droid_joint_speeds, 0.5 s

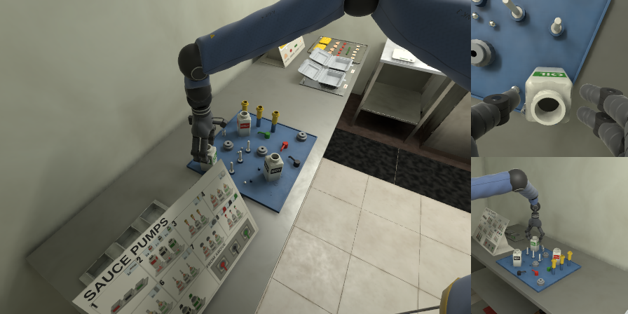R joints 106 33 -125 84 -67 16 32, 882 -295 110, -1 -1 -100, -30 95 -1, 72, tips 0 -48 176, 15 46 178, -15 47 178. Torso joints 726. Base. Camera 479 161 729, 35 -58 -74, -85 -52 1

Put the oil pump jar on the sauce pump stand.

[-0.03, 0.00, 0.00, -0.01, 0.02, -0.02, 0.00, 0.52, 0.000, 0.000, 0.000, 0.000, 0.000, 0.000, 0.000, 0.000, 0.000, 0.000, 0.000, 0.000, 0.000]
